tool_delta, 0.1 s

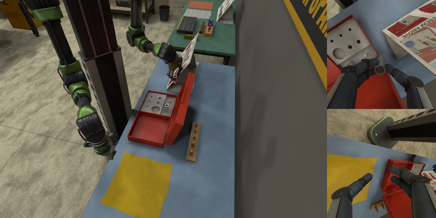R -238 785 482, 12 87 48, -10 -47 88, 39, tips 0 -29 145, 12 27 146, -12 27 146. L 73 744 959, 4 99 13, 77 -12 63, 13, tips 0 15 145, 12 -15 146, -12 -15 146. Base. Camera 947, 0 74 68, 100 0 0

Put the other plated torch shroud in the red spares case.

R500500500500500500501t500499500i500500500m500500500 L492461549511495480487t500489495i500511496m500509497 B500500500
